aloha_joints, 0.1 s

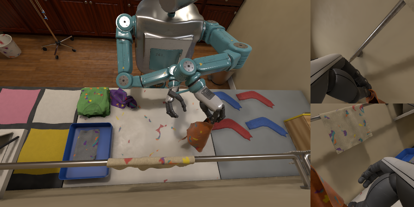R joints 65 5 -78 111 -17 -107 148, 526 50 260, 76 52 -39, 58 -81 5, 44, tips 15 17 124, 21 77 125, 4 77 125. L joints 116 9 -92 80 35 -113 93, 629 128 423, 44 39 -81, -60 -54 -58, 0, tips 12 -41 124, 21 -46 124, 6 -49 126. Torso joints 300. Base. Camera 799 -144 905, -45 9 -89, 3 100 9
[2.023, 0.156, -1.609, 1.390, 0.607, -1.972, 1.628, 0.00, 0.012, -0.041, 0.124, 0.021, -0.046, 0.124, 0.006, -0.049, 0.126, 1.128, 0.087, -1.355, 1.944, -0.296, -1.859, 2.586, 0.46, 0.015, 0.017, 0.124, 0.021, 0.077, 0.125, 0.004, 0.077, 0.125, 0.300, 0.000, 0.000, 0.000]

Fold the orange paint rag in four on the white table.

[2.023, 0.157, -1.609, 1.390, 0.607, -1.972, 1.628, 0.00, 0.019, -0.074, 0.106, 0.018, -0.025, 0.113, 0.005, -0.036, 0.119, 1.129, -0.021, -1.392, 1.791, -0.375, -1.910, 2.615, 0.47, 0.016, 0.017, 0.124, 0.021, 0.077, 0.125, 0.004, 0.077, 0.125, 0.300, 0.000, 0.000, 0.000]
